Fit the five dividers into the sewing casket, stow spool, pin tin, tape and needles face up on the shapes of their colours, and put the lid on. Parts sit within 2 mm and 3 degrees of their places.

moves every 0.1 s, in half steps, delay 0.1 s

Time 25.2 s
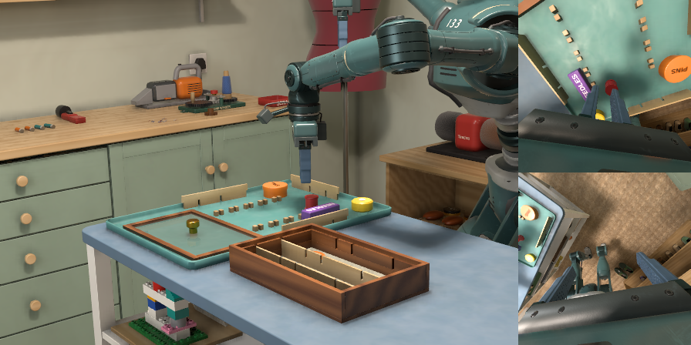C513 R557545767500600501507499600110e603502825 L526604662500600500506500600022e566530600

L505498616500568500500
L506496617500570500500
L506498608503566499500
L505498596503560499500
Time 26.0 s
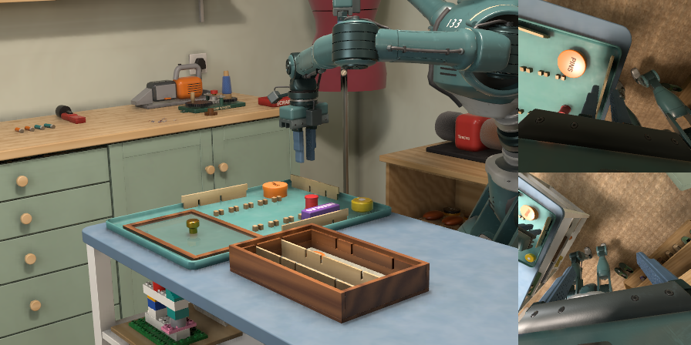C513 R557545767500600501507499600110e603502825 L528603703501600500580500560022e549532634

L499500502
hold
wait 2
L500522500
L499544502
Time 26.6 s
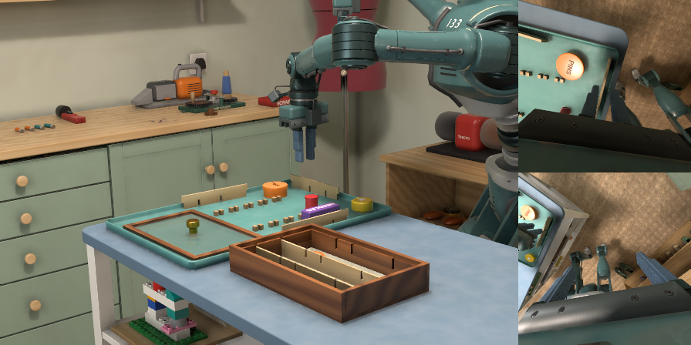C513 R557545767500600501507499600110e603502825 L528604703500600501580500560022e549533634

L498548504
L497542501499500502500
L500538500e498510510
L500534500e498510510
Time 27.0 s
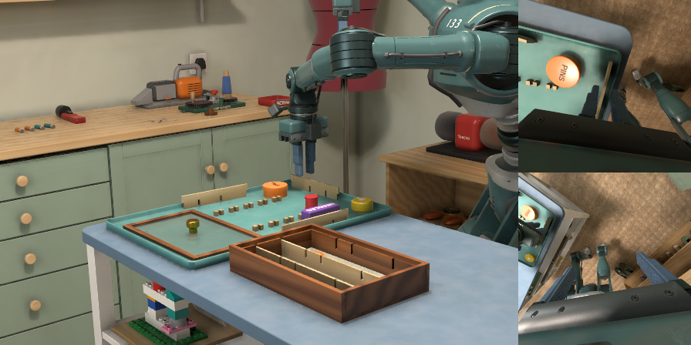C513 R557545767500600501507499600110e603502825 L528614703500600500580500560022e549537636

L500520500
hold
hold
L500500500500500500478
